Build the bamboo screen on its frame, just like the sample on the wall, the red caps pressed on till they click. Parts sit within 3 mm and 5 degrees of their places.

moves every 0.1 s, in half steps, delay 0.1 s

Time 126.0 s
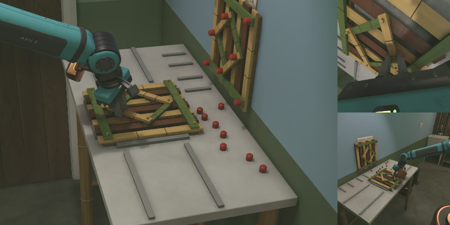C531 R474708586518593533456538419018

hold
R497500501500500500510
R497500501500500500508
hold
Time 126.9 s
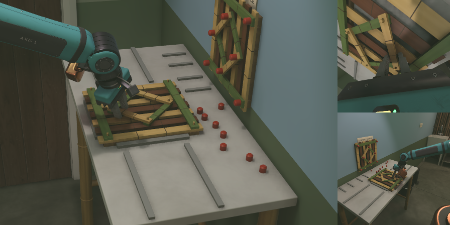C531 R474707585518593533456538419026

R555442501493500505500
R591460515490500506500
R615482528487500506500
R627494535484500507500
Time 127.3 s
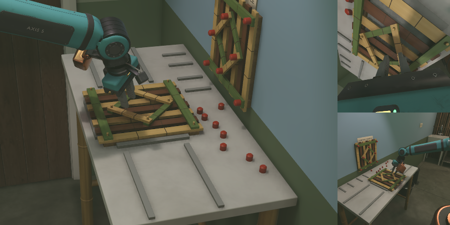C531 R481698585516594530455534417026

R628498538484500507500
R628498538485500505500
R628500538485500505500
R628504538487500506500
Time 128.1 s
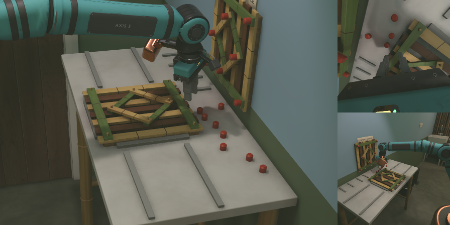C531 R524699597507599514453516413026

R518516508
R507508504
hold
hold
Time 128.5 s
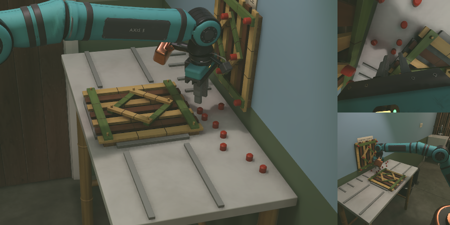C531 R530703599506599512453514413026

hold
R498512503
R498528503
R499544506
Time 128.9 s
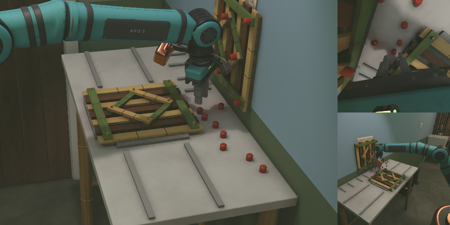C531 R530704599507599512453514413026

R501548507
R501542507
R500534504
R499520502
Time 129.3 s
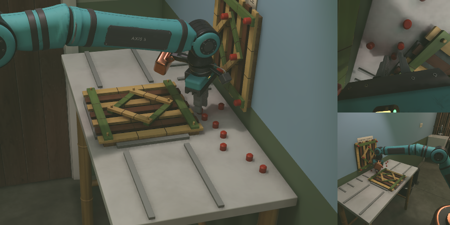C531 R531712600507599512453514413026

hold
hold
hold
R497496501500500500474
hold
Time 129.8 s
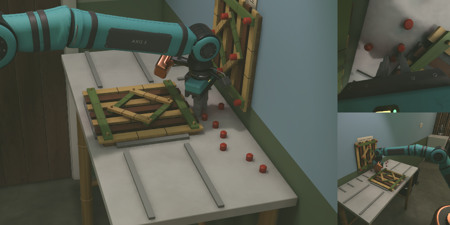C531 R531714600507599512453514413026

hold
hold
R498494499
R497480498
R496460495
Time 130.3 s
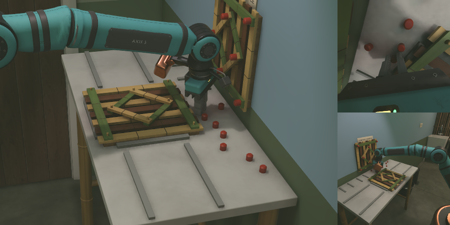C531 R531714600507599512453514413017

R493434492
R487416490
R460414498497500501500
R427426507
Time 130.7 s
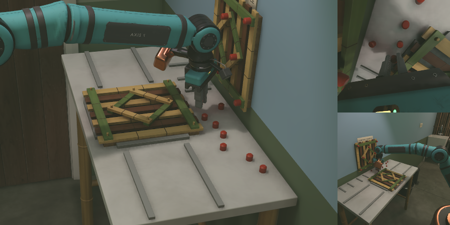C531 R530705599507599512453514413017

R397450520495500502500
R381472522495500502500
R375490526495500504500
R374496527495500504500
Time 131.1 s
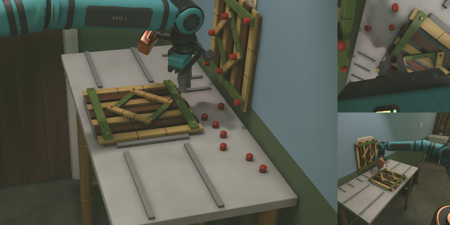C531 R516696601506599510453512413017

R373498529494500506500
R373496529494500503500
R372496526494500503500
R372496526495500504500
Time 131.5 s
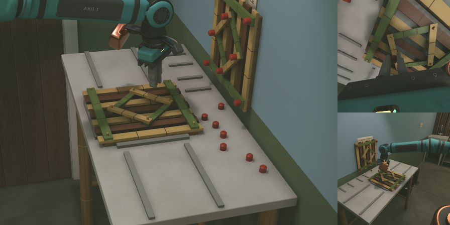C531 R494696607504600507452508412017

R374498527495500504500
R374498527494500506500
R374500527
R377502527495500504500
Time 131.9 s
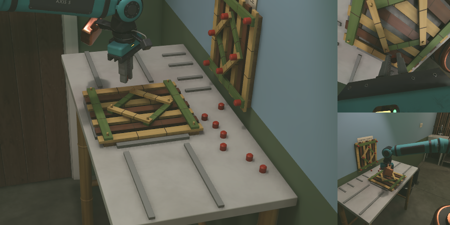C531 R473696611502600503452504412017

R392506524496500502500
R411510519496500502500
R441514510
R465514505
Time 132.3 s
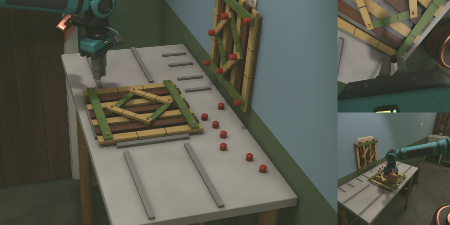C531 R454697616501600500452501412017

R483510502
hold
hold
hold
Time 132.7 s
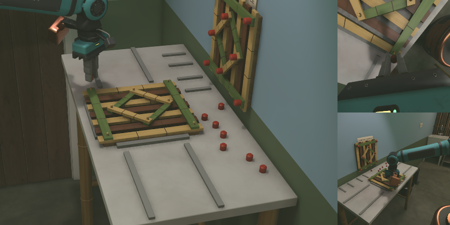C531 R449699617500600500452500412017

R501510498
R501524498
R501532498
R498530499
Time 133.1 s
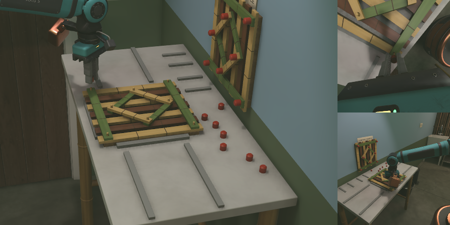C531 R450702617500600500452500412017

R498524499
R498520499
R500518500
R499516497
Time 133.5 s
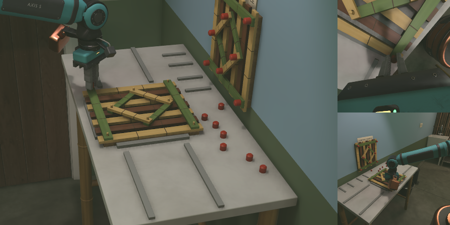C531 R450706617500600500452500412017

R498518499
R498516499
hold
hold
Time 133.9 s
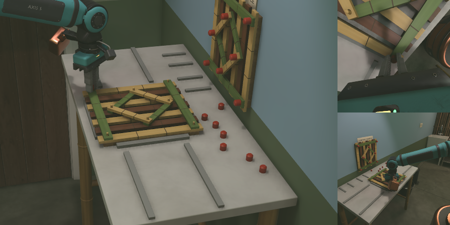C531 R450708617500600500452500412017

R500506500
R498500499
hold
R498500499500500500500
hold
hold
R498498499
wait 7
R498498499500500500510
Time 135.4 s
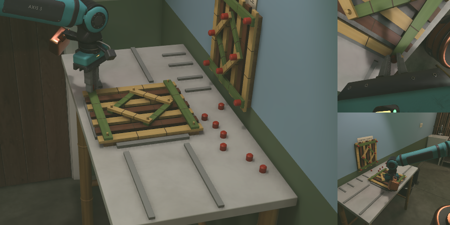C531 R450708617500600500452500412017

R498498499500500500509
hold
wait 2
R499486497
R501468498
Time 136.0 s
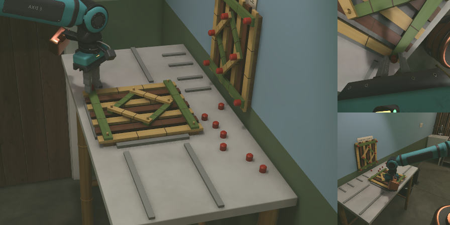C531 R449708617500600500452500412026

R517450494
R542440487
R577448477
R606466468
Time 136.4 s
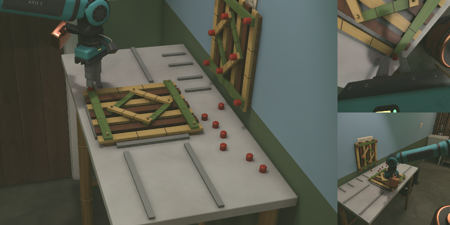C531 R452702616500600500452500412026

R625484463
R631494459500500500500
R631496459
R631498459
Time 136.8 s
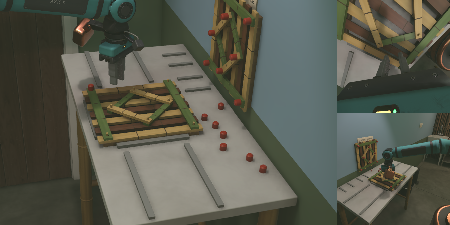C531 R472697610500600500452500412026

R633498460
R634500459
R633498460
R633498460
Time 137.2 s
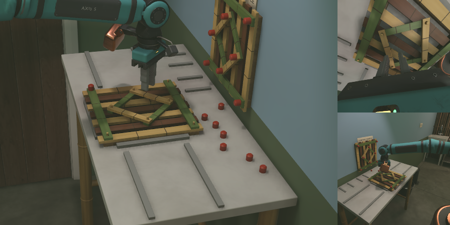C531 R495697604499600500452500412026

R633500460
R633502460
R619508464
R600516469
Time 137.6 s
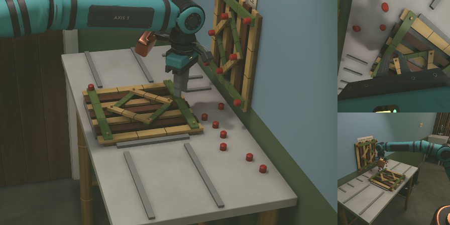C531 R518698597499600500452500412026

R569520479
R542522487
R518516496
R505508498
